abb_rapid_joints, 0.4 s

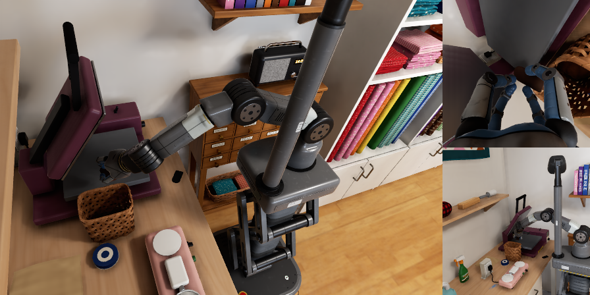R joints -90 58 66 -60 42 -22, 155 595 211, 58 43 -69, -79 53 -32, 21, tips 0 -10 119, 29 0 124, 0 25 124, -9 0 119. Torso joints 342. Camera -476 576 925, 61 -35 -71, -39 -91 12
MoveAbsJ [-89.7,57.6,65.9,-59.6,41.7,-22.5], vmax, fine, tool0;
g_MoveTo 21.2;
Set_thumb [0.0,-9.6,119.5];
Set_index [28.7,0.0,123.9];
Set_middle [0.0,25.0,124.1];
Set_ring [-8.6,0.0,118.7];
Set_torso [342.1];

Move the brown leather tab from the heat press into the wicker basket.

MoveAbsJ [-93.7,64.0,52.1,-45.9,44.6,-28.1], vmax, fine, tool0;
g_MoveTo 6.5;
Set_thumb [0.0,-9.3,119.4];
Set_index [13.1,0.0,118.8];
Set_middle [0.0,9.5,118.2];
Set_ring [-7.9,0.0,118.3];
